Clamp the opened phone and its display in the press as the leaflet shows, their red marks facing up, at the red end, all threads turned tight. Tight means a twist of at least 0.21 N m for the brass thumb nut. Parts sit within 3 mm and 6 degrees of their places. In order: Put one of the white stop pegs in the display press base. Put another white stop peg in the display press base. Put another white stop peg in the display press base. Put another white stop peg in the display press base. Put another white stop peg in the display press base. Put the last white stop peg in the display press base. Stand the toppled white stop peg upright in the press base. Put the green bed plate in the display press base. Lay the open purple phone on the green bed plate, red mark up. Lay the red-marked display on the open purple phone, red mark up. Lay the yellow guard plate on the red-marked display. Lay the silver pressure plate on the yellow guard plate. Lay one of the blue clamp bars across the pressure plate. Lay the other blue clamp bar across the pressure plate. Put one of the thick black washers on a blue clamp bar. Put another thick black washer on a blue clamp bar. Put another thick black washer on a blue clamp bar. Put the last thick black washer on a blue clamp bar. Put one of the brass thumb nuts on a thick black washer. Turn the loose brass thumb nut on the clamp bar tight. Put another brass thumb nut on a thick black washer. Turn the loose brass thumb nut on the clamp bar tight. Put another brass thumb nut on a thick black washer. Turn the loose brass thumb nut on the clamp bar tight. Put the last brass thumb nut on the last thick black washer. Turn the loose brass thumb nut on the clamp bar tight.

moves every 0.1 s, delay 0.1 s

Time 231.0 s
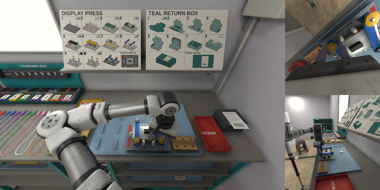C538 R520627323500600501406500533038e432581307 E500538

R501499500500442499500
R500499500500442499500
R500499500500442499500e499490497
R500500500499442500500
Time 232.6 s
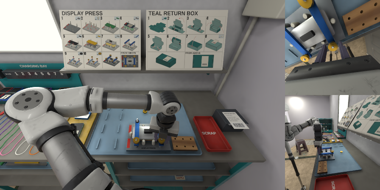C538 R520627323500600501599500486038e433555301 E500538

R500500500500441500500e499500500
R500500500500442500500e500502501
R501500500500442500500e501497500
R500500500499442500500
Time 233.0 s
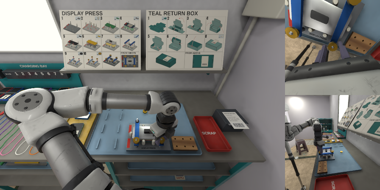C538 R520627323500600501577499564038e433556301 E500538

R500500500500445500480
R500500500500463500500
R500500500500483500500
hold
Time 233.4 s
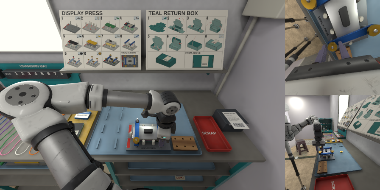C538 R520626323500600501515499599038e435549299 E500538

R500500500500499500500
hold
hold
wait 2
R500500500500523500500
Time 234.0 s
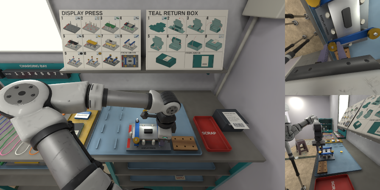C538 R520626323500600501511499599027e435548299 E500538

R500500500499546500500e495520507
R500500500499558500500
R500499500500558500500
R500499500500558500500
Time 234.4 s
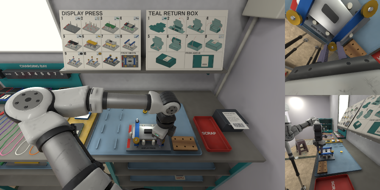C538 R520627323500600501567499574027e433555301 E500538

R500499500500558500500
R500499500500559500500
R499499500500559500500e497520504
R499499500500558500500
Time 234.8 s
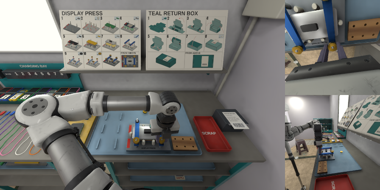C538 R520627323500600501600500500027e432562303 E500538

R499499500500558500500
R499499500500558500500
R499499500500559500500
R499499500500559500500
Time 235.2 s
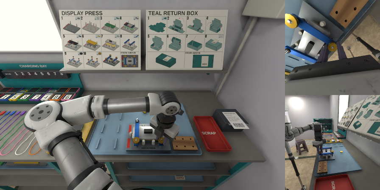C538 R520627323500600501567501426027e432569305 E500538

R499499500500558500500
R499499501500558500500
R499499501500558500500
R499499501500558500500
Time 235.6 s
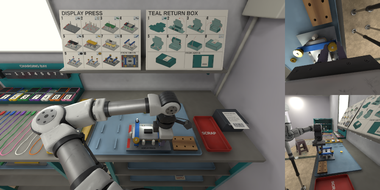C538 R520627323500600501490501401027e432575306 E500538

R499499501500558500500e502516503
R499499501500558500500e499511501
R499499501500558500500e498494498
R499499501500559500500
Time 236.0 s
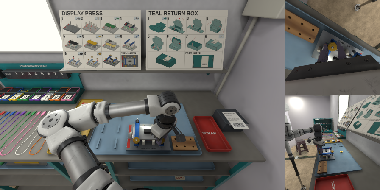C538 R520627323500600500420500440027e432581307 E500538

R499499501500559500500
R499499501500558500500
R499499501500558500500e500493499
R499499501500558500500e499489498
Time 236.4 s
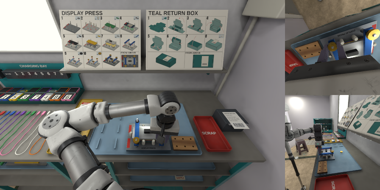C538 R520627323500600500402500520027e432582307 E500538

R499499501500555500511
R499499501500537500500
R500499501500517500500
R500499501500503500500
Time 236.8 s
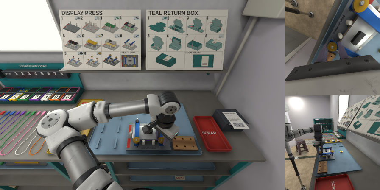C538 R520626323500600500433500574038e432581307 E500538

R500500500500494500500
R500500500500474500500
R500500499500454500500
R500500500500444500500
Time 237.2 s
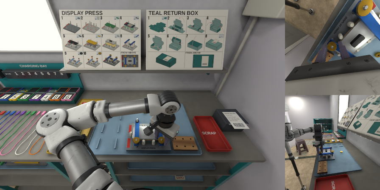C538 R520626323500600500418500558038e432580307 E500538

R500500500500442500500
R500500500500442500500
R500500500500442500500
R500500500500442500500
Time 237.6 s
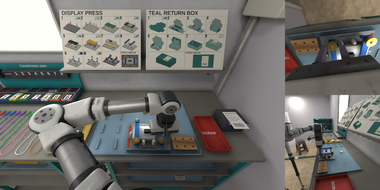C538 R520626323500600500402500479038e432574306 E500538

R500500500500441500500
R500500500500441500500e500487497
R500500500500442500500
R500500500500442500500
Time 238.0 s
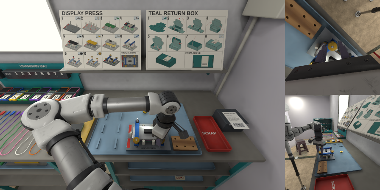C538 R520627323500600500451500413038e432567304 E500538

R500500499500442500500
R500500500500442500500
R500500500500442500500
R500500500500441500500
